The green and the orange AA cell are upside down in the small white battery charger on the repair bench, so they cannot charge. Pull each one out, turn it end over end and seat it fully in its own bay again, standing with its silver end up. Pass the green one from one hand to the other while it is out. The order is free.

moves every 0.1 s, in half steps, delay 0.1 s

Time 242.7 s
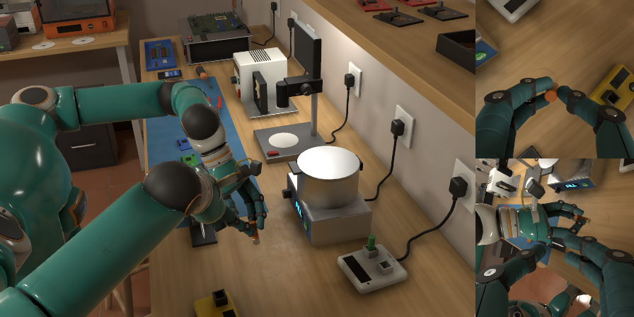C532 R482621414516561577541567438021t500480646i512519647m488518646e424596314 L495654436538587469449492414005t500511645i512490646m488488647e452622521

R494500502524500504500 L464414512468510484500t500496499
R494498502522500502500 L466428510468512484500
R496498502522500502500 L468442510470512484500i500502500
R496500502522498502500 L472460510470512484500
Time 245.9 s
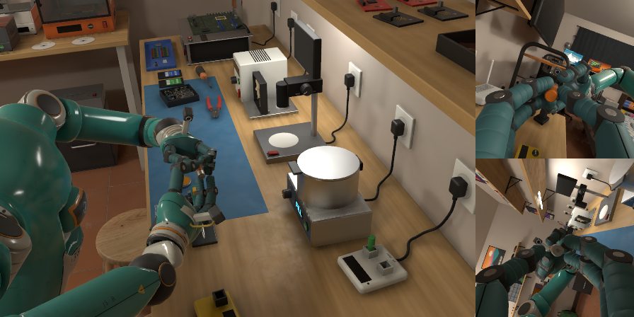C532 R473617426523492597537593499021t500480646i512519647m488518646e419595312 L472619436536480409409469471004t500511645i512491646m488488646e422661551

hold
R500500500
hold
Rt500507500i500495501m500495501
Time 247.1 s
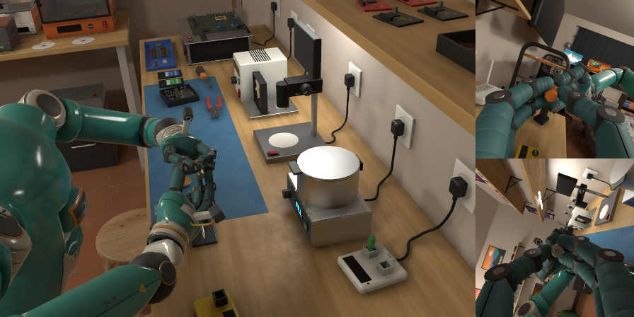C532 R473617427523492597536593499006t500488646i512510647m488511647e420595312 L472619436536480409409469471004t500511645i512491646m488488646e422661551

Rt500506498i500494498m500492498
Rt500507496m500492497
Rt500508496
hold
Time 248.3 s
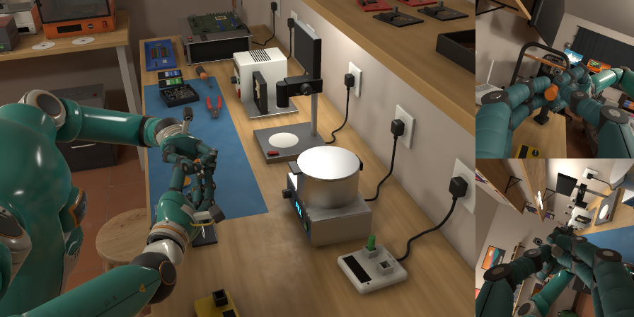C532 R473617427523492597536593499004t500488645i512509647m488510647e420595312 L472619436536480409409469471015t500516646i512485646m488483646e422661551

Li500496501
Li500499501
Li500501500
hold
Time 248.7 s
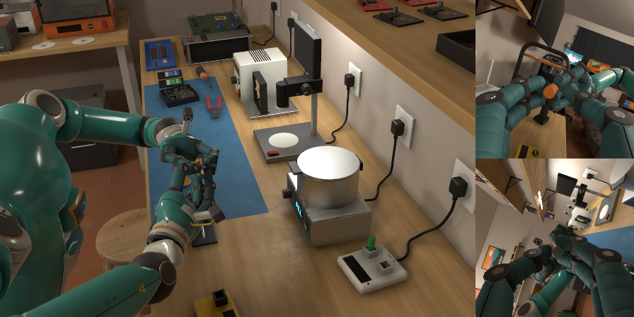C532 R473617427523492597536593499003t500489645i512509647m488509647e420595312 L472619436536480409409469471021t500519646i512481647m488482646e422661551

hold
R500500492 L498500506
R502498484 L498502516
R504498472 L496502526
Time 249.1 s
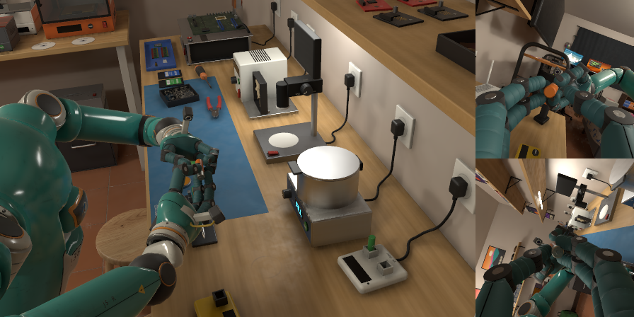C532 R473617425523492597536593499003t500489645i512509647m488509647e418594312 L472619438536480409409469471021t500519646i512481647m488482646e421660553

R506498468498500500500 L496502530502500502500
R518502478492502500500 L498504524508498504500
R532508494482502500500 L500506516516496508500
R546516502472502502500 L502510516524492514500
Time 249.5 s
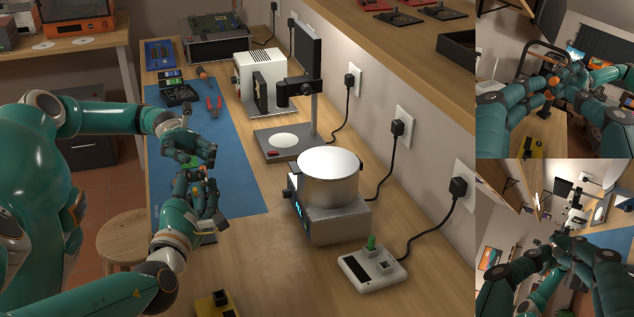C532 R476617420524496597536593494003t500489645i512509647m488509647e415592312 L471619443537485408410469469021t500519646i512481647m488482646e419655558

R556516502468502502500 L504510518528490516500
R554514502470504500500 L502510518526490514500
R544512502474504500500 L504508514522492512500
R538510502478504502500 L502508512520494510500
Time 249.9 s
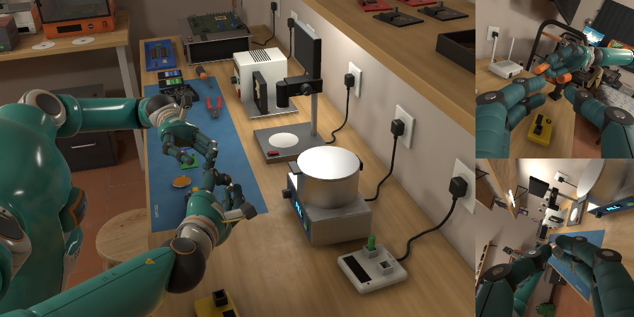C532 R487621421526518595536590473003t500489645i512509647m488509647e420595313 L472622446544506410416466457021t500519646i512481647m488482646e419651560

R540510502478502502500 L502508512520494510500
R542510502476502500500 L502508512522494512500
R542514502474504500500 L504508514522492512500
R548516504470504502500 L504508516526492514500e516444506
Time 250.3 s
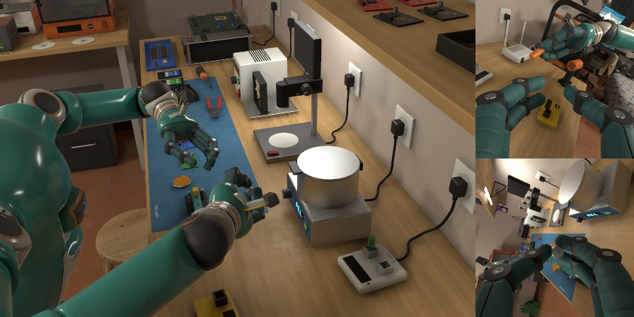C532 R496624421527534590535584458003t500489645i512509647m488509647e428601314 L473624449547524415422467448021t500519646i512481647m488482646e421643562

R558518504466504502500 L504510516530490516500e520436502
R564518502462506502500 L504512518532490518500
R564518502462506502500 L504512520532490518500
R562518504464504500500 L504514520532488518500
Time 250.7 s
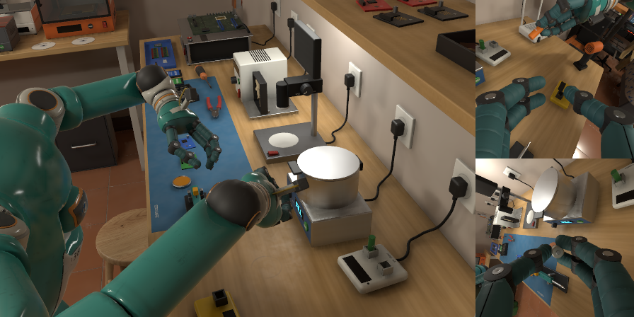C532 R509628422529556578532571437003t500489645i512509647m488509647e440604320 L474627453548547426430470436021t500519646i512481647m488482646e425631562

R562518506464504500500 L504512518532488516500
R562518506462504500500 L506512516532490516500
R562520506464504500500 L506512518532490518500
R562524506464504500500 L506512518532490518500
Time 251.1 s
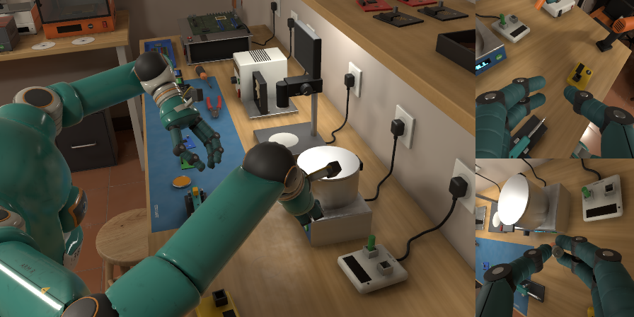C532 R523632422530575559529551419003t500489645i512509647m488509647e454605332 L475630458546569444439478424021t500520646i512481647m488482646e431620558

R562532506464504500500 L506512518530490518500
R562542506464504500500 L506512518530488516500
R562554506464504500500 L504512516532488516500
R562560508464504500500 L504510514528490516500
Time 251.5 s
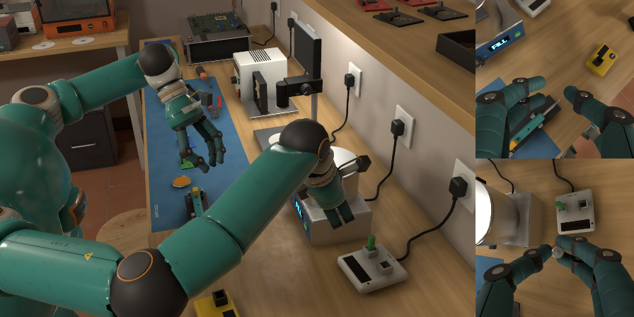C532 R536641423531588536526528408003t500489645i512509647m488509647e465605348 L475633462540585465448489415021t500520646i512481647m488482646e436611552

R562564508464504500500 L504508512524492514500
R556558506468504500500 L504508510518494510500
R546548506472504500500 L502506508514496506500
R534538504478502500500
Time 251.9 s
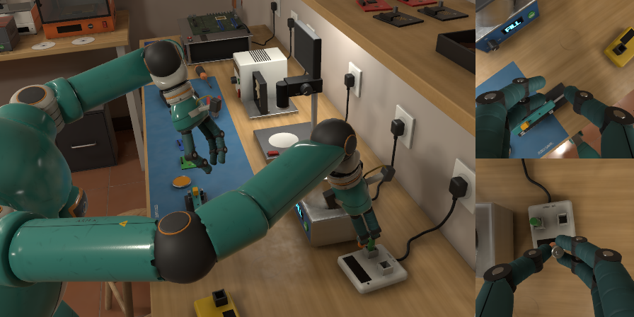C532 R549653424531595512523505403003t500489645i512509647m488509647e473607368 L476635465532593481453499412021t500520646i512481647m488482646e441606545

R526528502484500500500
R516516500
R504506502498500498500
hold
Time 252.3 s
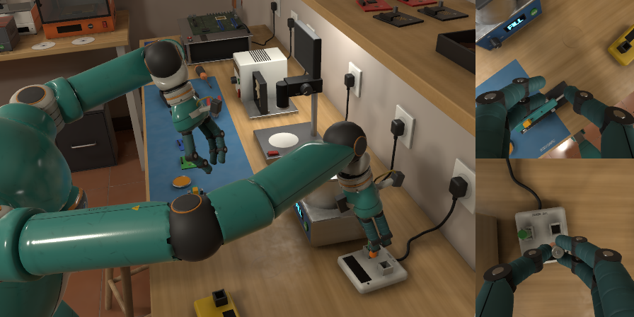C532 R554659424530595502523495403003t500489645i512509647m488509647e475608379 L476635465532593483453500412021t500520646i512481647m488482646e441605544

hold
R512506502496500496500
R524510502492500494500
R528512504490500494500
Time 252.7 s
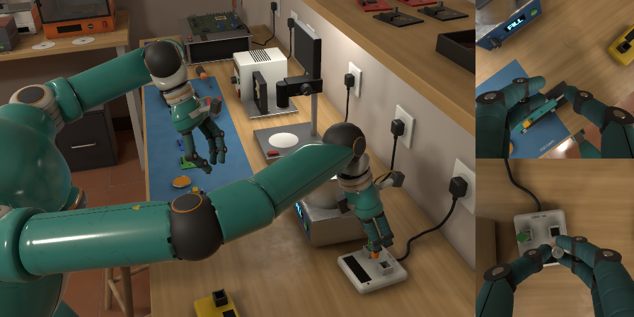C532 R555659424532595500523492403003t500489645i512509647m488509647e475609380 L476635465532593483453500412021t500520646i512481647m488482646e441605544

R524514504490498494500
R516516502494498494500
R506514500
R502508500
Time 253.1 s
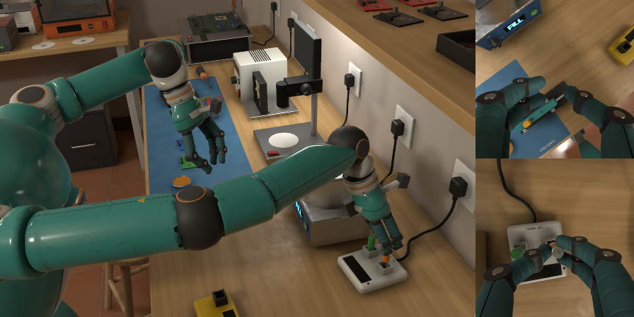C532 R560662425536593495523486404003t500489645i512509647m488509647e476611387 L476635465532593483453500412021t500520646i512481647m488482646e441605544

R500502500498500500500
hold
hold
R500502500
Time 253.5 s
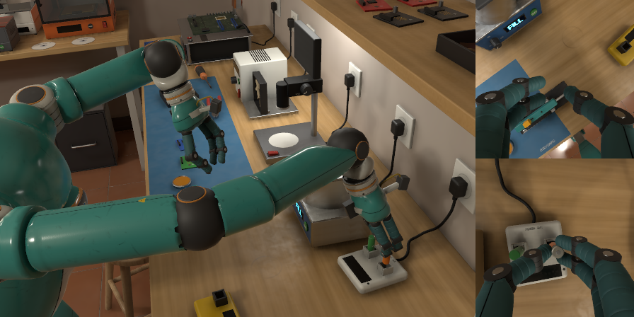C532 R560663425536593495523485404003t500489645i512509647m488509647e476611387 L476635465532593483453500412021t500520646i512481647m488482646e441605544

R500502502
R500502502
hold
hold
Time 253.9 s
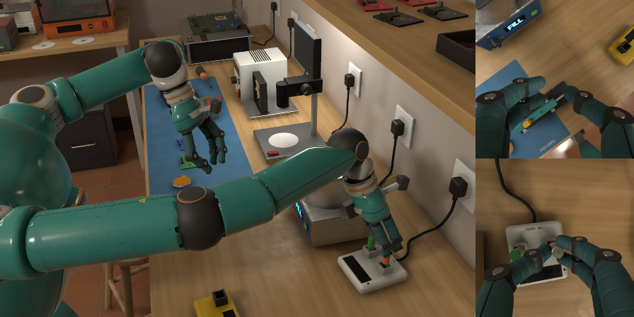C532 R560663425536593495523485404003t500489645i512509647m488509647e476611388 L476635465532593483453500412021t500520646i512481647m488482646e441605544

R500504500
R500508500
R500510500
R498510500
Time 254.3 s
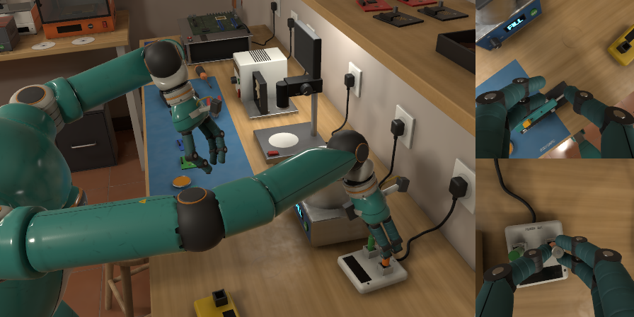C532 R560665425536593495523486404003t500489645i512509647m488509647e476612388 L476635465532593483453500412021t500520646i512481647m488482646e441605544

hold
R500502500
hold
hold
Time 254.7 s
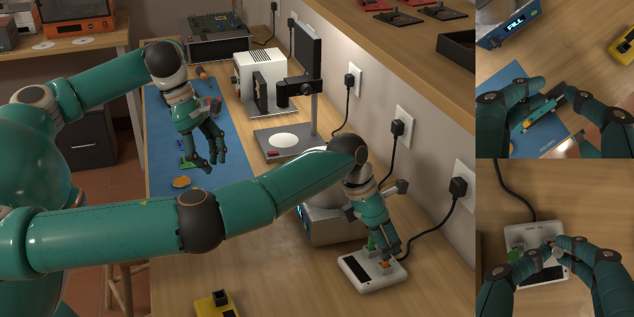C532 R560666425536593495523485404003t500489645i512509647m488509647e476612387 L476635465532593483453500412021t500520646i512481647m488482646e441605544

R500508500
R500516500
R500518500
R500514500
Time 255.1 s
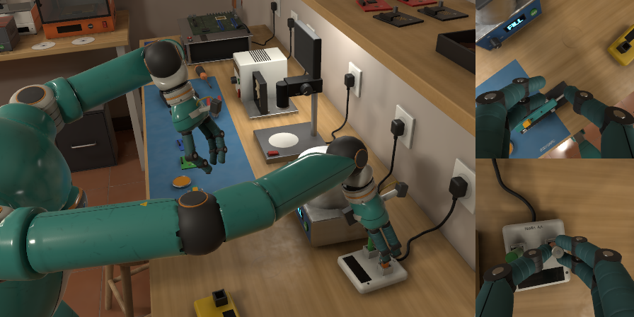C532 R560668425536593495523485404003t500489645i512509647m488509647e476614387 L476635465532593483453500412021t500520646i512481647m488482646e441605544

R500508500
hold
hold
Rt500494499i500505499m500505499
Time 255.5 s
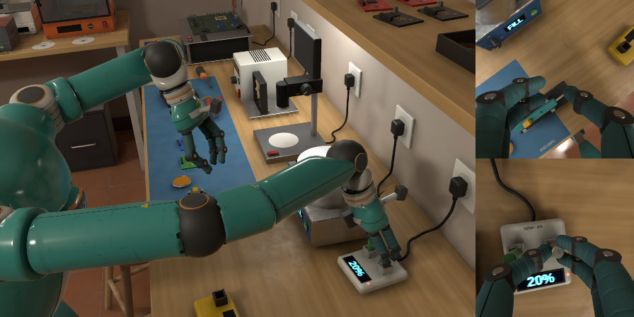C532 R560669425536593495523485404003t500489645i512509647m488509647e476614387 L476635465532593483453500412021t500520646i512481647m488482646e441605544

Rt500495498
Rt500495498
Rt500492500i500506500m500506500
Rt500495502i500507501m500507501
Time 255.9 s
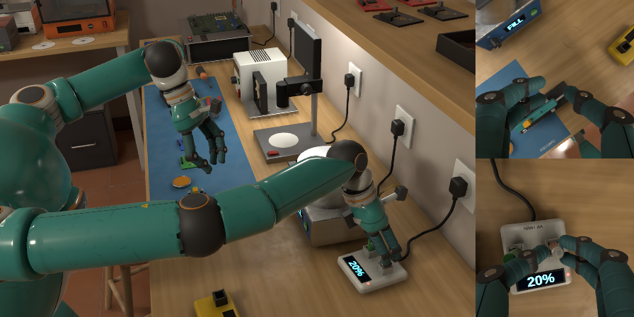C532 R560669425536593495523485404015t500483643i512514646m488514646e476614387 L476635465532593483453500412021t500520646i512481647m488482646e441605544

hold
hold
Ri500501500m500501500
hold
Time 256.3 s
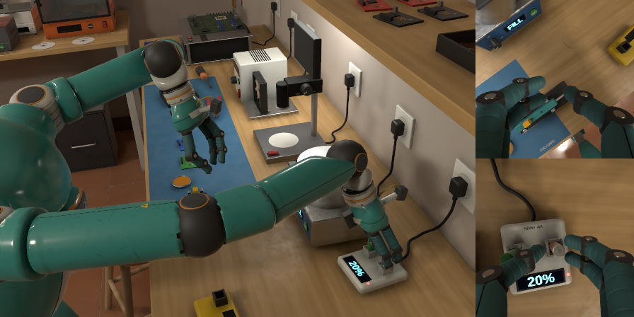C532 R560669425536593495523485404023t500479645i512519647m488519647e476614387 L476635465532593483453500412021t500520646i512481647m488482646e441605544

hold
R500486500t500502500i500498500m500498500
R500472500t500505499i500496499m500496499
R500458500t500502500i500499500m500499500
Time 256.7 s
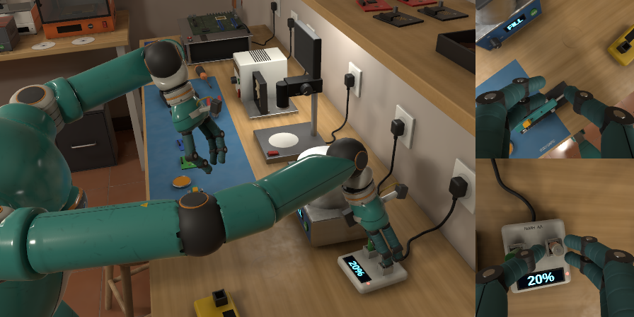C532 R560667425536593495523486404021t500480645i512518646m488519647e476614387 L476635465532593483453500412021t500520646i512481647m488482646e441605544

R498454502502500500500t500499500i500501500
R486464512506498500500
R472482524512494500500
R462490532516492500500
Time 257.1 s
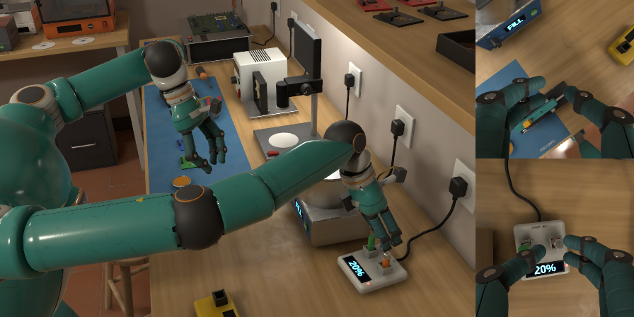C532 R557659428536593500525490404021t500480645i512518646m488518646e475609383 L476635465532593483453500412021t500520646i512481647m488482646e441605544

R460492534516492500500
R468492530512494502500
R478494522508496502500
R488498512506498500500
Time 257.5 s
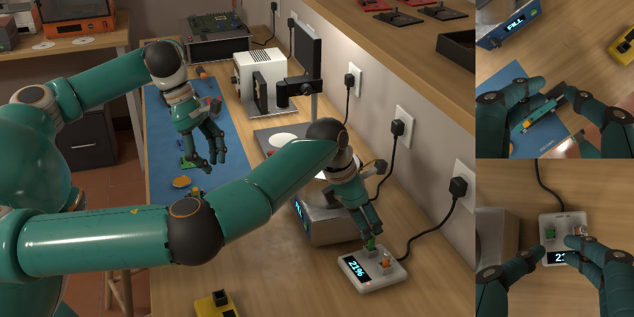C532 R550657434536593509529498404021t500480645i512519646m488518646e475609377 L476635465532593483453500412021t500520646i512481647m488482646e441605544

L502500500
hold
hold
R512508504
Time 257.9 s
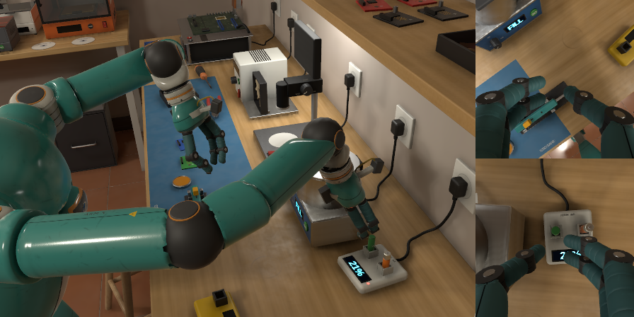C532 R549657435536593511530500405021t500480645i512519646m488518646e475609376 L476635465532593483453500412021t500520646i512481647m488482646e441605544

R524518508
R528530508
R526536508
R516536504
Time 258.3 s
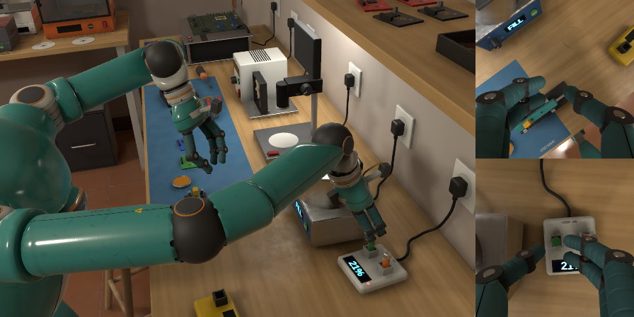C532 R554662436536593511530500405021t500480645i512519646m488518646e475611381 L476635465532593483453500412021t500520646i512481647m488482646e441605544

R506532502
R502524500
R500518500
R500510500
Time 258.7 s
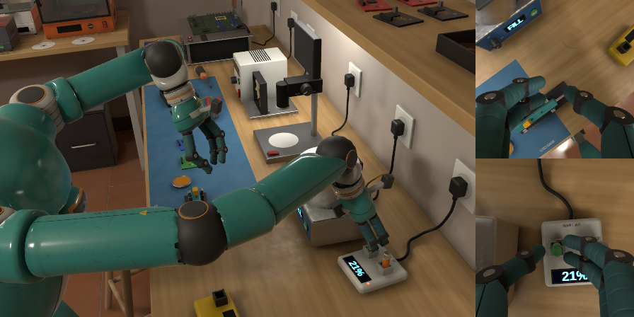C532 R555669437536593511530500405021t500480645i512519646m488518646e476615383 L476635465532593483453500412021t500520646i512481647m488482646e441605544

hold
hold
Rt500504500i500497500m500496500
Ri500496500m500495500
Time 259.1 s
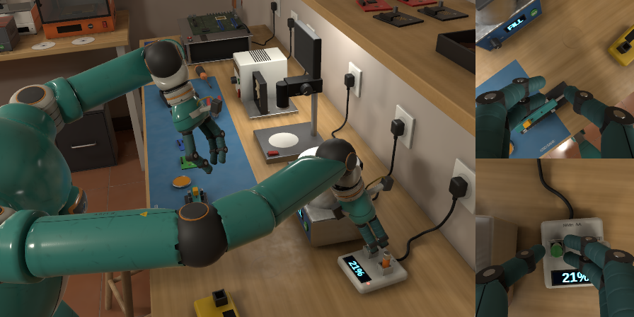C532 R555669437536593511530500405021t500480645i512519646m488518646e476615383 L476635465532593483453500412021t500520646i512481647m488482646e441605544

Rt500504500i500496500
Rt500504500i500496500m500495500
Rt500504500i500496500m500496500
Rt500504500i500496500
